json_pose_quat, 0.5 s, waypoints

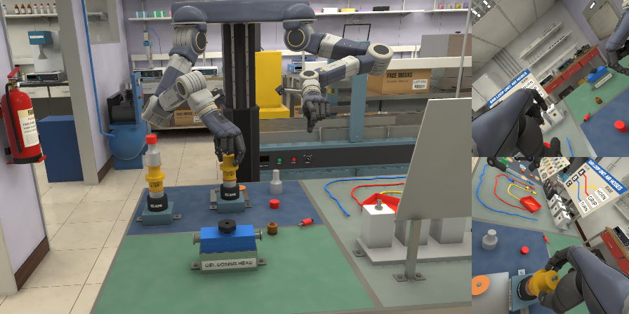R 535 -133 153, 0 -1 -100, 68 74 -1, 38, tips 15 21 124, 24 74 125, 6 74 125, -10 40 66, -22 39 59. L 491 127 212, 51 -10 -85, -84 17 -52, 34, tips 15 -13 109, 15 -81 110, 6 -43 74, -10 -40 66, -22 -39 59. Base. Camera 1572 -254 488, -94 13 -30, 14 99 -3
{"right": {"position": [0.535, -0.133, 0.153], "rotation": [0.001, 0.364, 0.931, -0.005], "gripper": 0.038, "thumb": [0.015, 0.021, 0.124], "index": [0.024, 0.074, 0.125], "middle": [0.006, 0.074, 0.125], "ring": [-0.010, 0.040, 0.066], "little": [-0.022, 0.039, 0.059]}, "left": {"position": [0.491, 0.127, 0.212], "rotation": [0.173, -0.610, 0.744, -0.209], "gripper": 0.034, "thumb": [0.015, -0.013, 0.109], "index": [0.015, -0.081, 0.110], "middle": [0.006, -0.043, 0.074], "ring": [-0.010, -0.040, 0.066], "little": [-0.022, -0.039, 0.059]}, "base": [0.000, 0.000, 0.000]}

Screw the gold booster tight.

{"right": {"position": [0.536, -0.133, 0.153], "rotation": [0.000, -0.110, 0.994, -0.002], "thumb": [0.015, 0.020, 0.124], "index": [0.024, 0.073, 0.125], "little": [-0.022, 0.040, 0.059]}, "left": {"gripper": 0.035, "little": [-0.021, -0.039, 0.059]}}
